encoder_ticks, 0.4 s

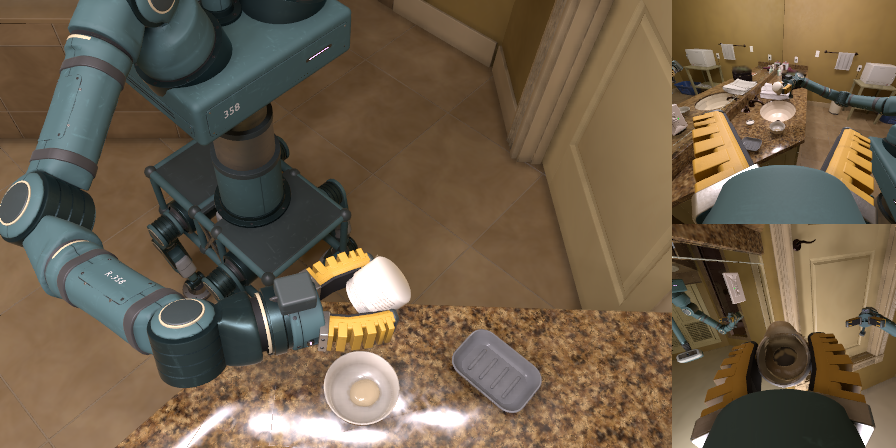R joints 66 93 107 80 136 -59 116, 656 -295 314, 46 88 -6, -89 46 0, 49. L joints 21 19 3 100 65 83 51, 540 198 469, 19 -98 -7, -98 -18 -11, 87. Torso joints 216. Camera 834 -550 890, -39 42 -82, 72 70 2
2795,3110,3271,2963,3593,1372,3365,49,2283,2268,2082,3181,2792,2997,2631,87,216

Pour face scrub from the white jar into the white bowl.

2811,3168,3249,2951,3582,1363,3304,40,2283,2263,2082,3185,2793,2997,2630,87,216
